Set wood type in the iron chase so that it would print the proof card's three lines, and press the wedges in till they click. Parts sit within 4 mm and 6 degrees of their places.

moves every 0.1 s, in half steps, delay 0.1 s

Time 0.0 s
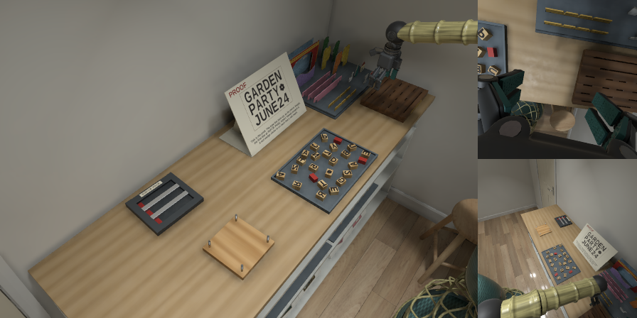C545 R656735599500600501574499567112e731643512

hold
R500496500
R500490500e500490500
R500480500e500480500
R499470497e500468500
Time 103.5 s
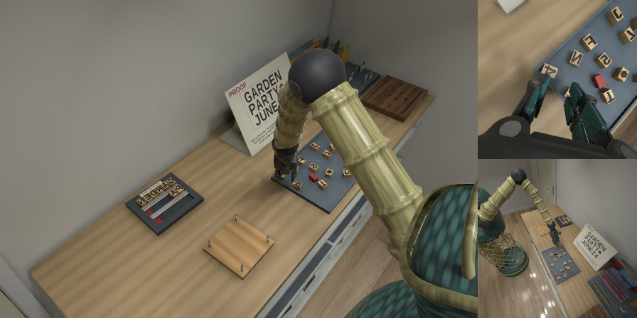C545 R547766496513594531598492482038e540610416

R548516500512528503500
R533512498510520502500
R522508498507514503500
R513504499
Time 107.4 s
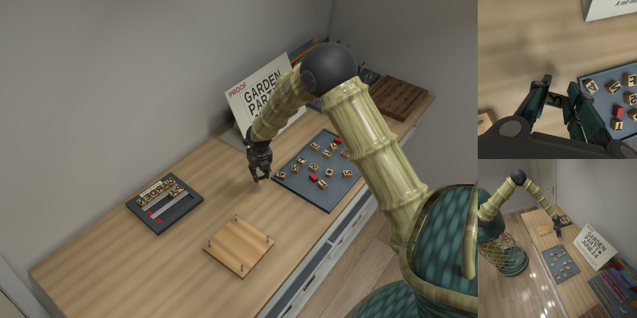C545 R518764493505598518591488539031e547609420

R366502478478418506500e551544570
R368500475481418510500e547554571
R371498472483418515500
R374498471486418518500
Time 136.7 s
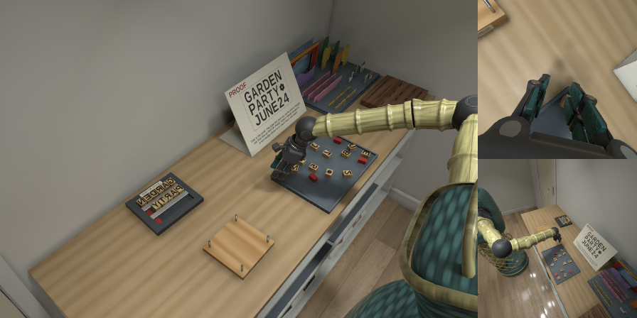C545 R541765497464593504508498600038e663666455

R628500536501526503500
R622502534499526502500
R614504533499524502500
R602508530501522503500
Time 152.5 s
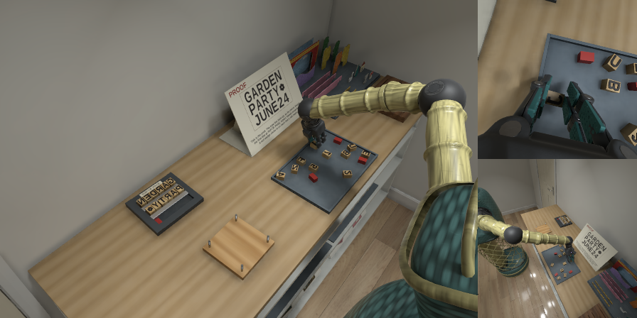C545 R583773549530591530571500429031e640657461

R460462477e486476497
R431478463e465480501
R406488449e446482506
R391496439e432482507
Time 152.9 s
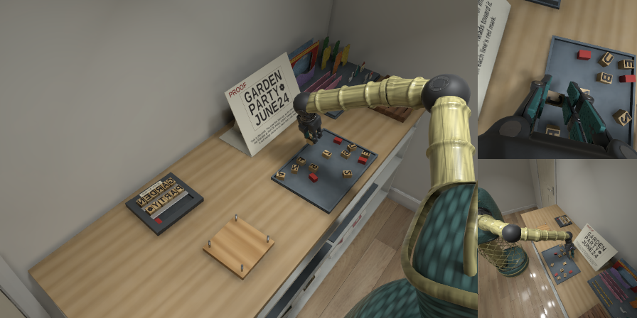C545 R577764546530591530571500429031e638652460

R386496435e424482506
R384498434e421484503
R384500436499498502500e419488502
R385500436e418490499
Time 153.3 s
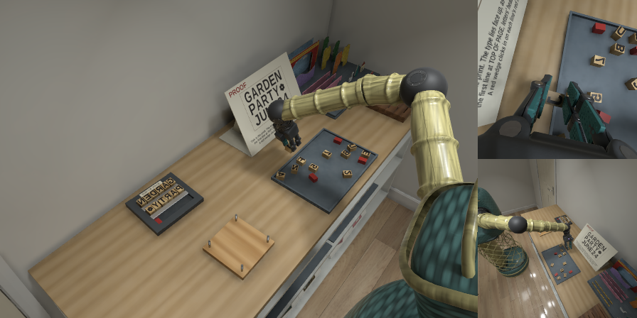C545 R554763533530590530570500429031e621648461

R385500436e413492497
R384498434e410494494
R384496434500498500500e409496491
R386498435e408500489
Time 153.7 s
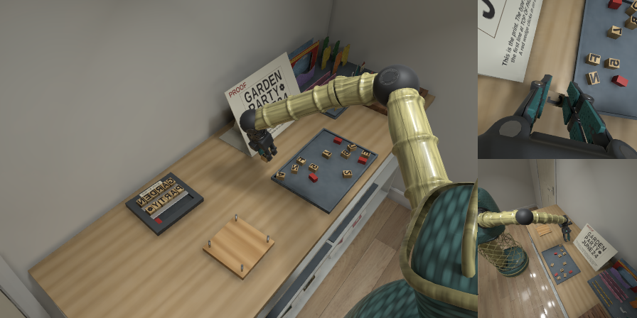C545 R529763520530591530571500430031e602646461

R385498436e406502486
R385500436e406504481
R385498436e407510480
R386500435e406512475
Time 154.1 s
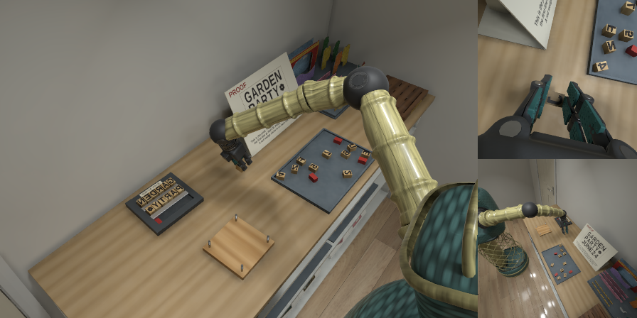C545 R501763504530591530571500430031e581646458

R388498435e408512471
R395502440500498500500e413514469
R401502445e420518470
R414508450e430520472
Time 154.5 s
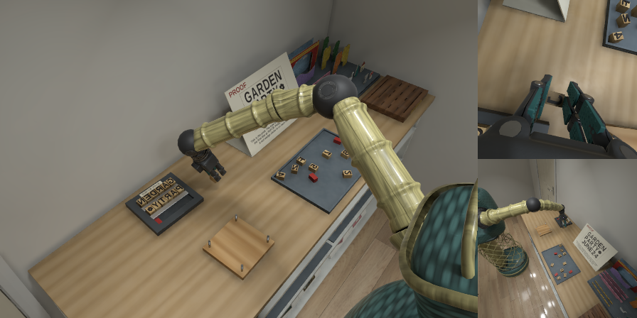C545 R477763491530591530572500430031e561650452

R427512457e440520473
R443514466e451520478
R454514475e462520482
R468512483
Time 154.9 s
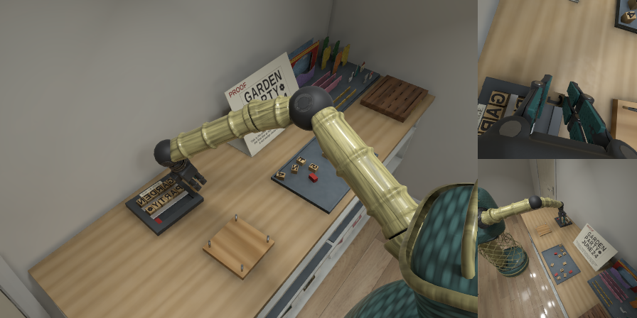C545 R460766482530590530572499431031e547654446

R479510487
R490504494
hold
R498500499
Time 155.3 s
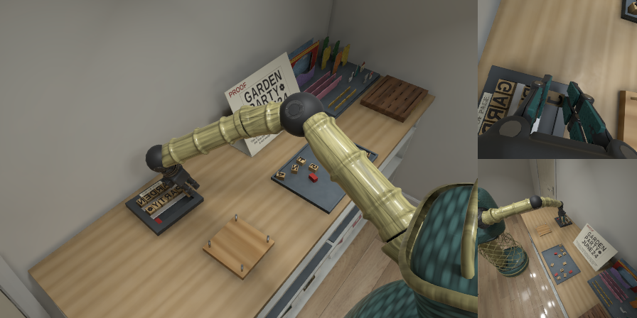C545 R455768479530590531572500431031e542657444

hold
hold
R501498498
hold
hold
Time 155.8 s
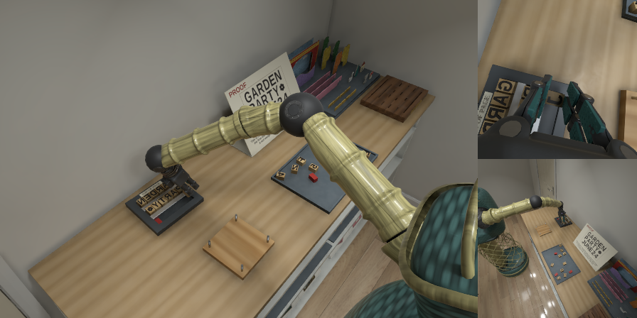C545 R455768479529591531572500431031e542657444

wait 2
R500500500
R502500501
hold
R500500500
hold
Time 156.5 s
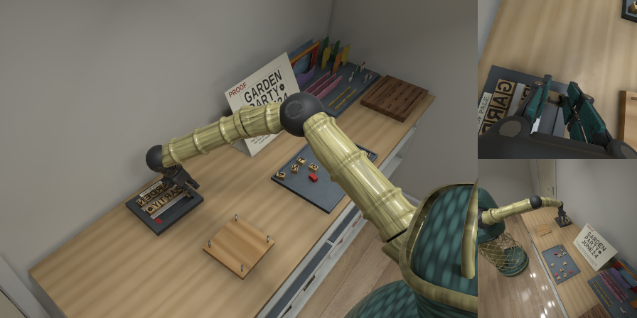C545 R455768479530591531572500431031e542657444

hold
R500502496500496500500
R499504493
R498506495500496500500
R499510497
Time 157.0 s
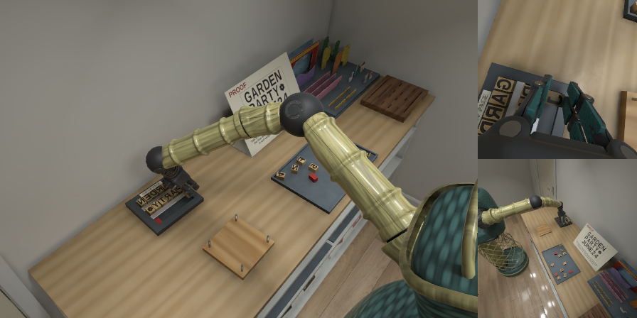C545 R455769479529591531573500432031e542657444

R500518500
R500522500
R498522499
R501520498e500516504
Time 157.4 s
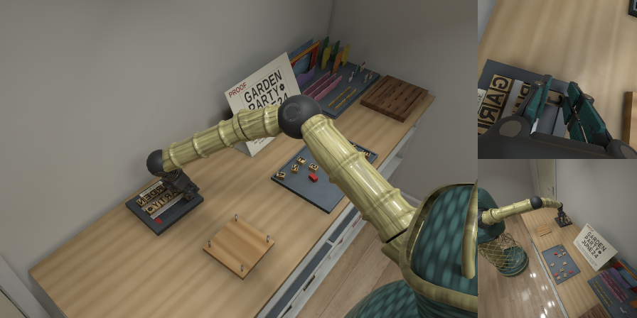C545 R455773478529591531574500433031e541659444

R501514498
R502514501500500500510
R500506500500500500507
hold
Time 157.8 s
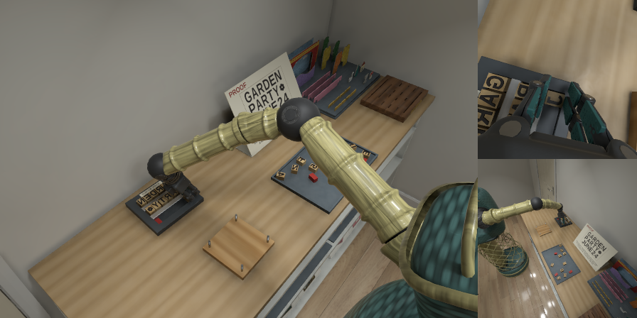C545 R455776478529591531574500433040e540661445

hold
hold
hold
R500490500
R502482501
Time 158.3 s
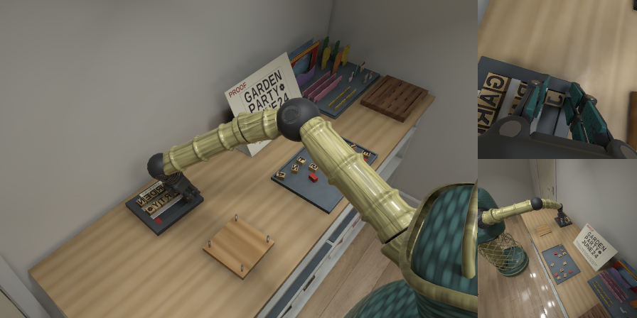C545 R455776478529591531574500433038e540661445

R513468505500498500500
R528460511499494502500
R559460526497490501500e568462530
R589470540496484500500e596462541
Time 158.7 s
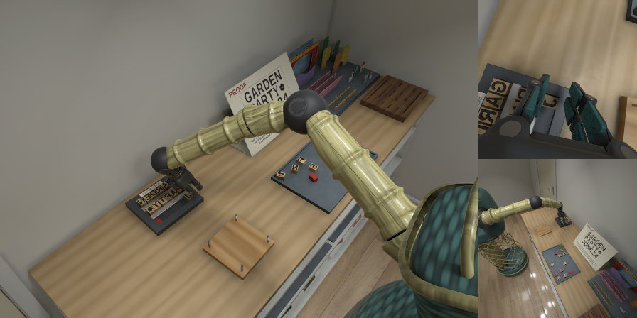C545 R458770479527591532575500434038e544656446

R611484551495480502500e615466546
R622494556495478502500e625470544
R628500558497476501500e629478539
R628500558497476501500e631484533
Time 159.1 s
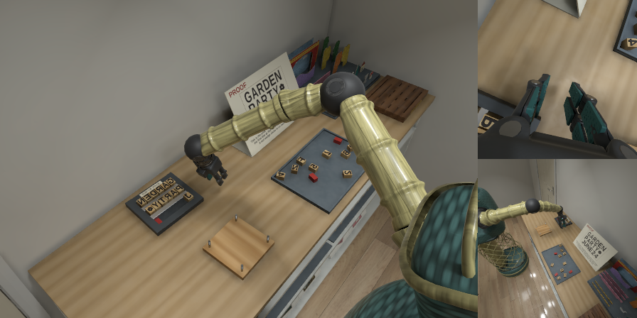C545 R484766491521592533585499448038e568648455

R626500555496476500500e634486526
R628498556497476501500e634496522
R626500555498476499500e637500514
R626500555498476499500e635504507
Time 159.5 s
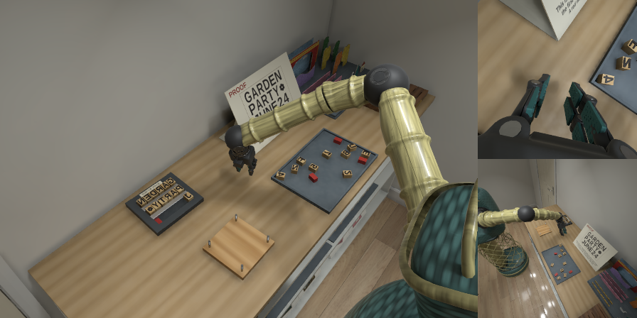C545 R512766503513593534594500465038e598645460

R626500555500476500500e638506500
R628498556500476500500e639514493
R627498554500476500500e639522487
R627500554500478500500e637530482
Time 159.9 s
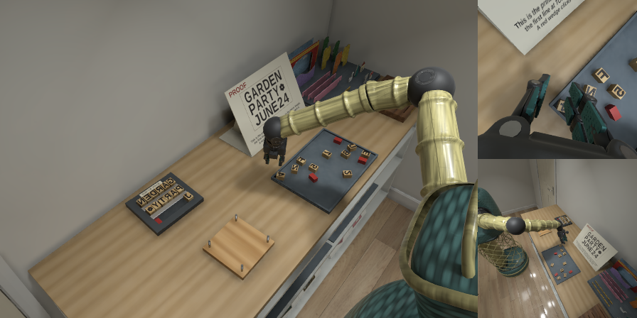C545 R539766516506593535599500483038e628648460

R627500554502478501500e633536476
R627500554502476501500e631542469
R627498554503476499500e627550463
R628498552503476499500e623560457
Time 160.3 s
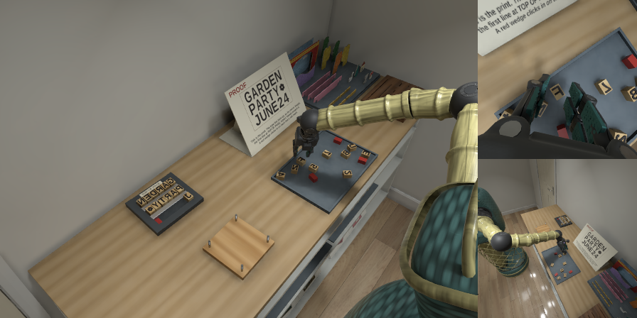C545 R567766527498593536600501501038e658655455

R626500551504476500500e616574454
R624500550504478500500e609582449
R617502547504478500500e596594448
R608504543504480500500e580608451
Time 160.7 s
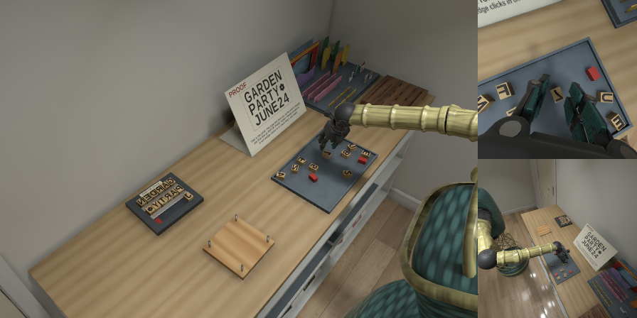C545 R594766539491592538598502519038e684671444

R595508536503482497500
R580510530503486497500
R564510524504490500500
R548508515504492500500
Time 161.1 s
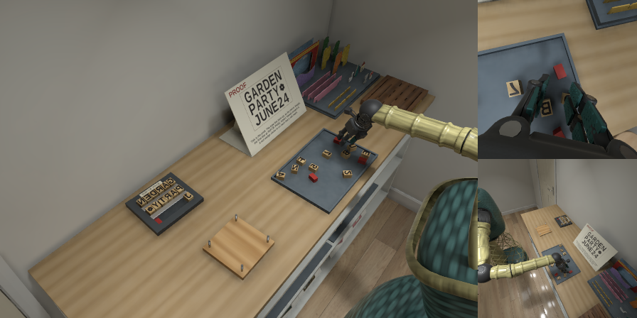C545 R613768546486591538595501531038e698694434

R529502508503494497500
R513498499503496497500
R500496494
R494494487
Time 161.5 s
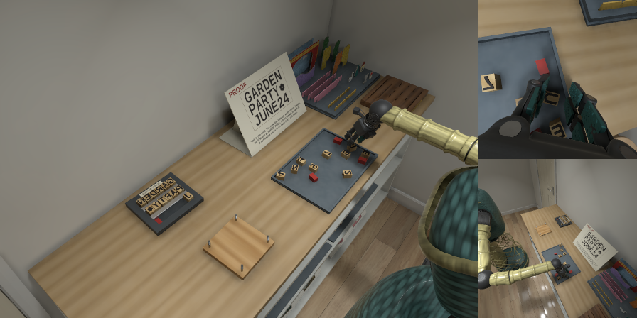C545 R622771551484591539593501536038e701703429

R491490485
hold
hold
R490500487498498499500
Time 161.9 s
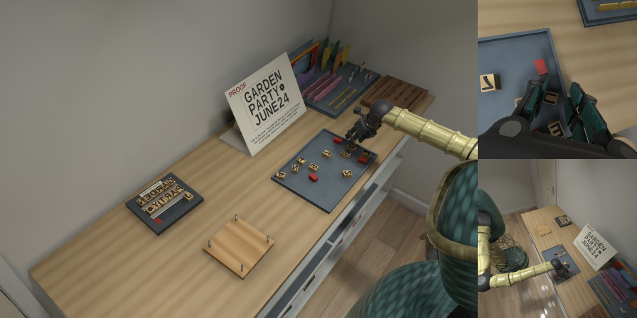C545 R623770551485590540594500535038e702705429

hold
R496502490
hold
hold
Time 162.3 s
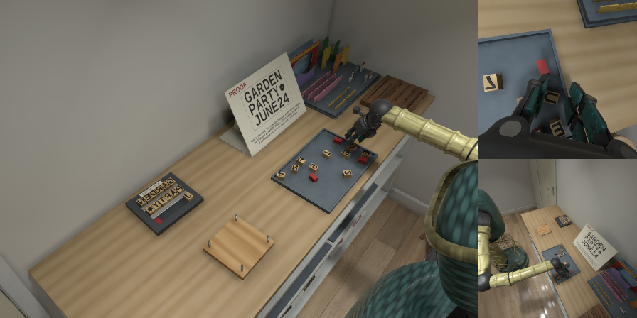C545 R622769551485590540594500535038e702705429

hold
hold
R495506491
R494508489
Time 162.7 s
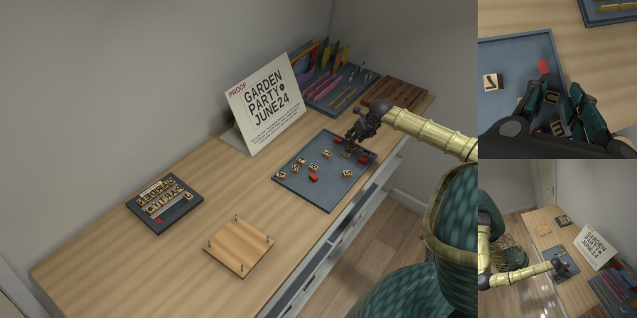C545 R622769550485590540593500536038e702705429

R493510486
hold
R497506492
hold
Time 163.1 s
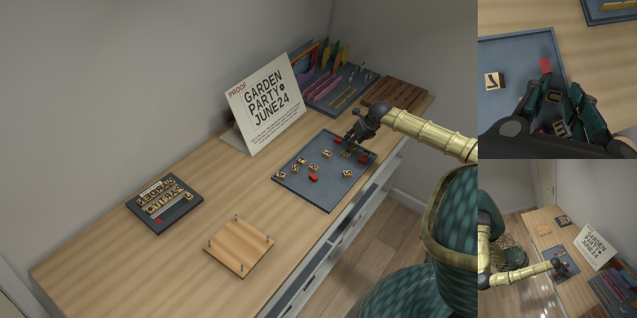C545 R621770549485591540593500536038e702705429

hold
R495506496500496500500
R492508499500494500500e489458517
R494510498e485456522
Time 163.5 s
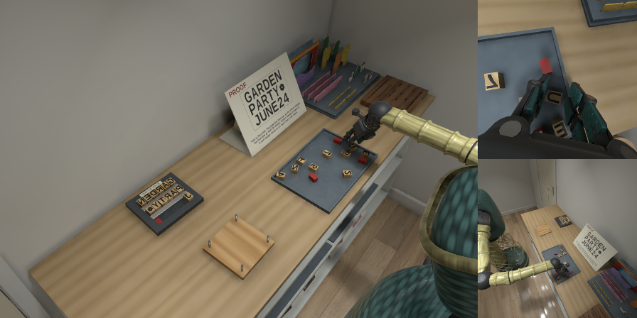C545 R621771550484590540593500537038e702704429

R495512496e486464518
R497520492497498501500e487470516
R499522493e487470516
R499518493e488472514
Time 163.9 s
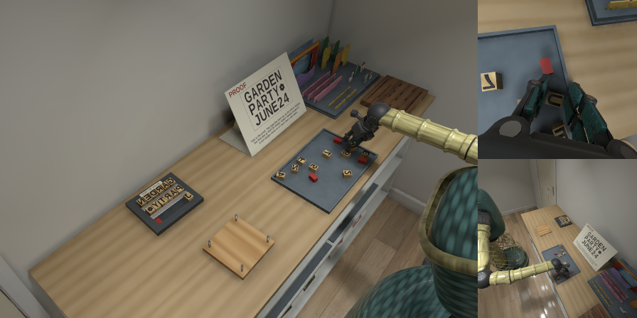C545 R620774550484591539592500538038e701700430

R497510490500498500485e490472513
R497506490e492476510
Re488478514
R497506492
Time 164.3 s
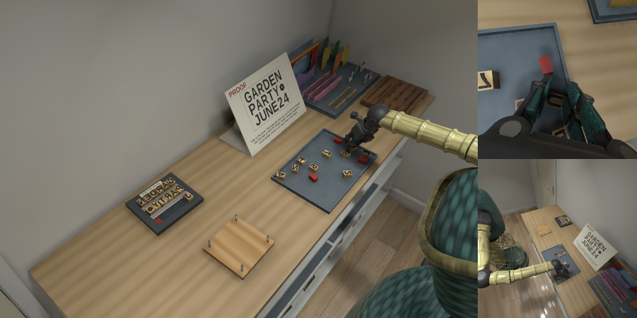C545 R620775550483590539592500539031e701699431

hold
hold
R497496492
R497484492
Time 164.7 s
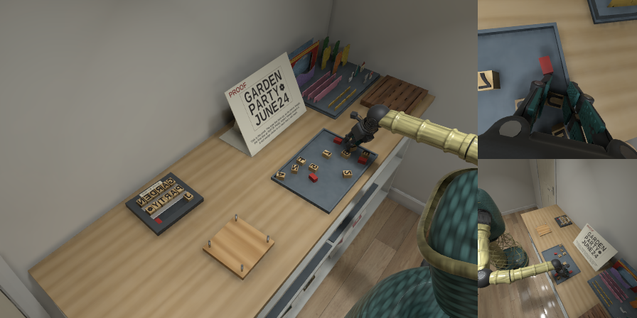C545 R620775550484590539592500539031e700698431

R497464492
R493452491498498499500
R476454486497494497500
R451464476496486494500
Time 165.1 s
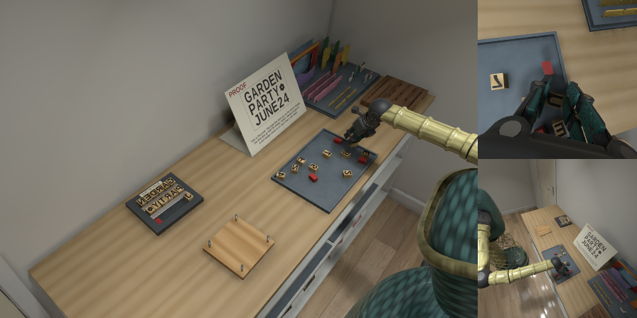C545 R620767550483591539592500540031e701700430

R416478462495476491500
R387490450493466491500
R368496442493460491500
R361498438491458490500
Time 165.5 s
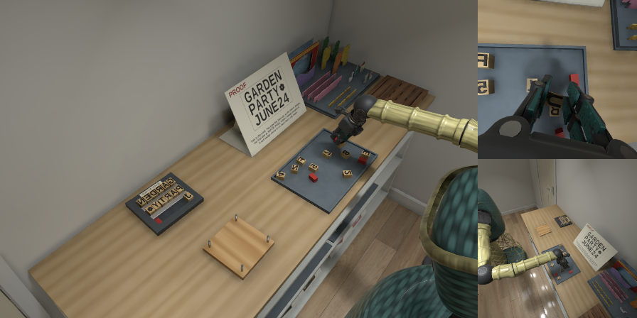C545 R604764544483593533584497554031e695687437

R358498434490458492500
R358498434492456493500
R358500434491456494500e402454545
R360500435491456496500e406476542
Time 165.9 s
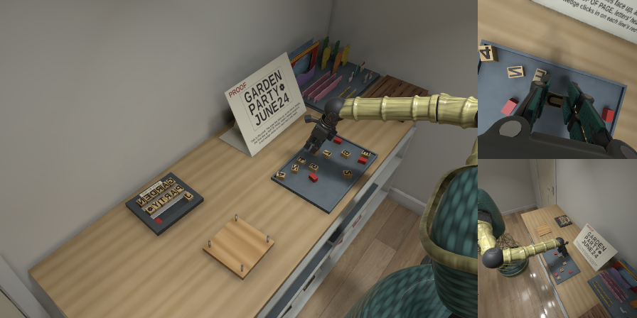C545 R576764531481596522564494577031e674663448

R364502436493454497500e410488537
R365502439494454500500e411496533
R369506441493456501500e414508530
R374506445492456503500e418514527
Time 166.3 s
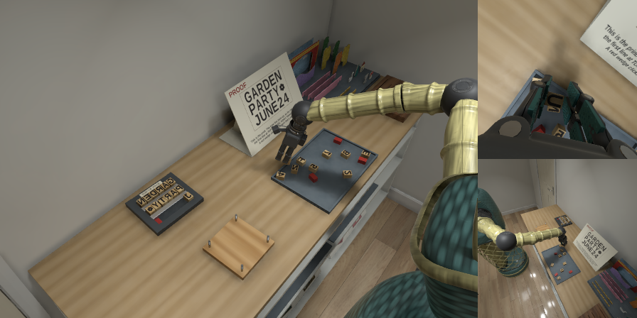C545 R541763514479597510531497595031e651654457

R379506447492456503500e417518525
R383506448491456505500e414518521
R384508451493456508500e411520518
R375504445494458509500e410520513
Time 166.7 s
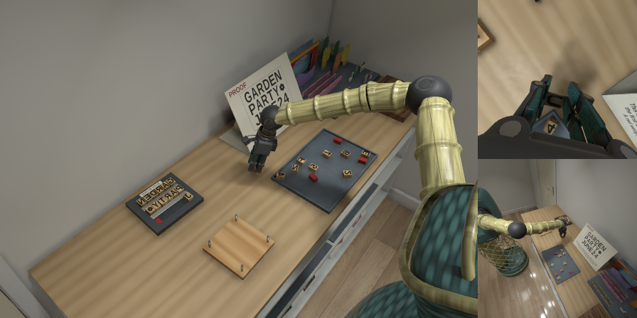C545 R514764501477597497498503600031e630655462

R369496434496458509500e409522511
R368494432496456509500e406526507
R371494435496456509500e405532505
R378496440496458511500e409536502
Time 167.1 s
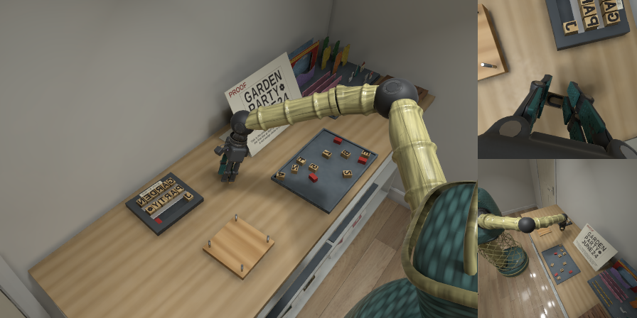C545 R490764490475596487470505595031e609659465

R389500449497462514500e416536499
R398504452497466514500e420538496
R407506454497468512500e427540494
R416510457498472510500e434540493
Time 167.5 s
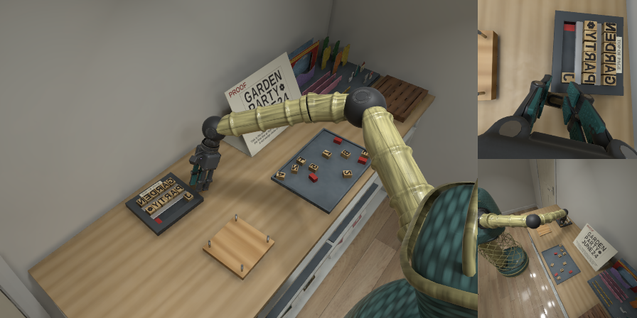C545 R465764478473593477443504582031e589667465

R435516467498480510500
R453518477499484508500
R467514485500490506500
R476508490500494504500
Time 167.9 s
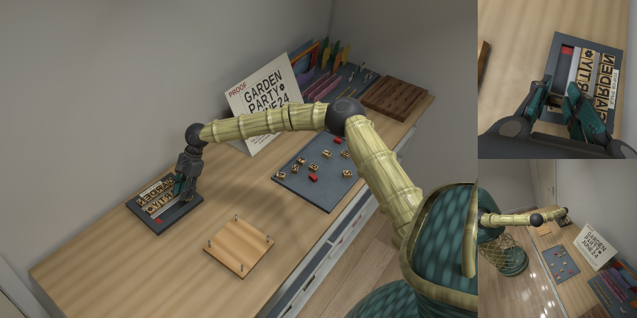C545 R449768470472591470429501570031e577674463

R488506493
R495502496500498500500
R500500500
hold
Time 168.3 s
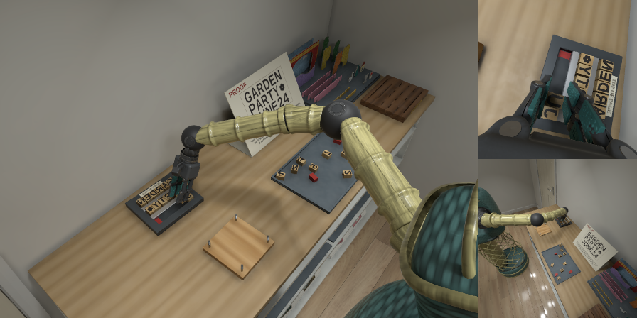C545 R446769469472591469427500569031e574676462

hold
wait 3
R501496503
R503494503
R503494503
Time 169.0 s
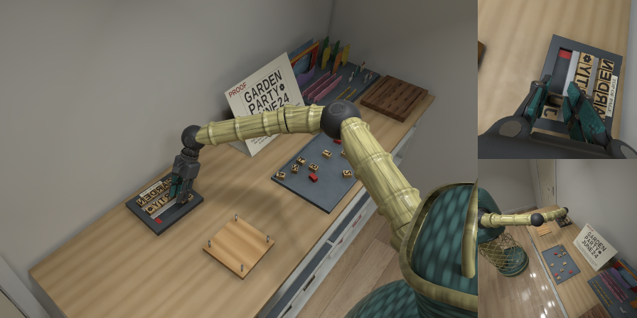C545 R447769469472591469427501568031e574676462

hold
hold
hold
R499502497501498503500
R497508497
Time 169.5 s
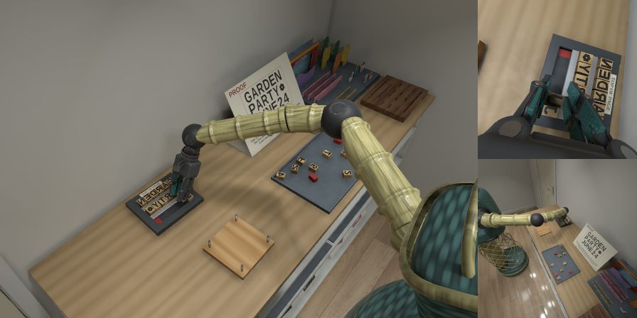C545 R447768470472591469427501568031e574676463

R499516497
R498522499
R500524500
R501520498
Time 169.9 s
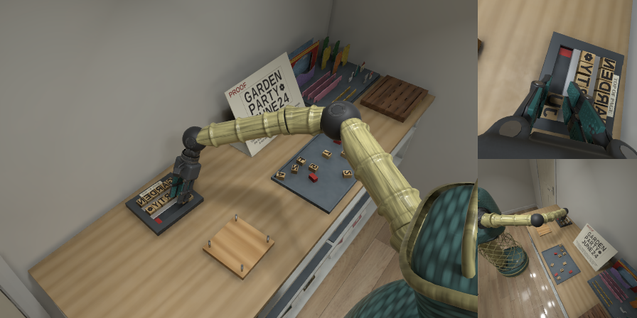C545 R447771470471591469426499568031e574677463

R501514498
R500512500500500500510
R498506499500500500507
hold
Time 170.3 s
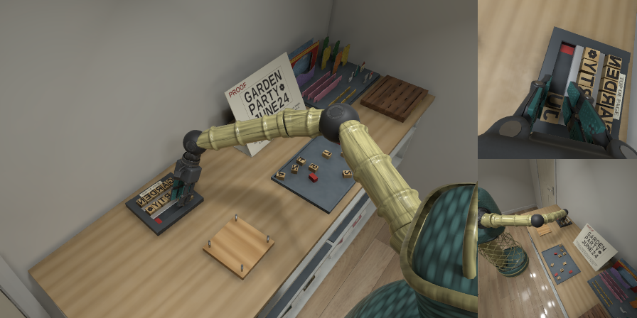C545 R447775470471591469427500568035e573679462

R501498498
hold
hold
hold
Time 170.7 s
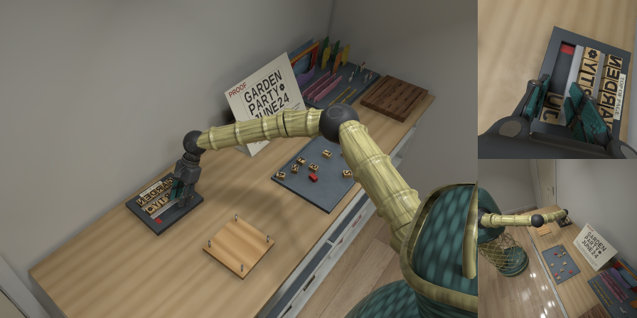C545 R447775470471591469427499568038e573679462

hold
R500490500
R502482501
R511468504500504500500e522484505
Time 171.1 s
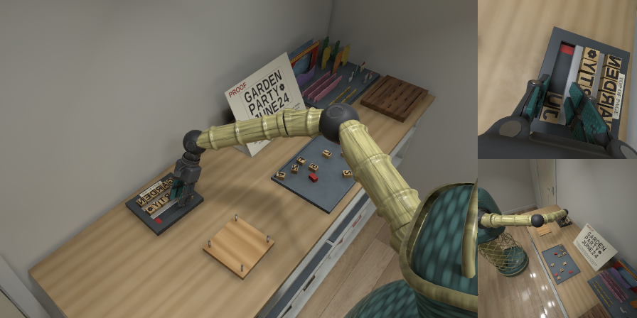C545 R447774470471591469427499568038e574679462

R527462509501508498500e536478508
R556462522501516496500
R583470536501524496500
R605482545501530496500
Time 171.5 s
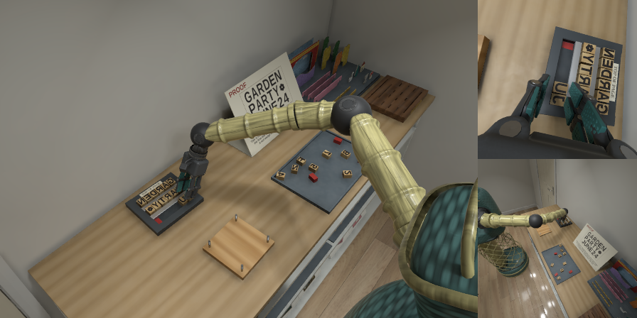C545 R456767473470591473433500574038e581673464

R618492550502534494500e612468511
R623498552502536494500e616474506
R623500552501536496500e614476501
R623500554501536498500e612478496
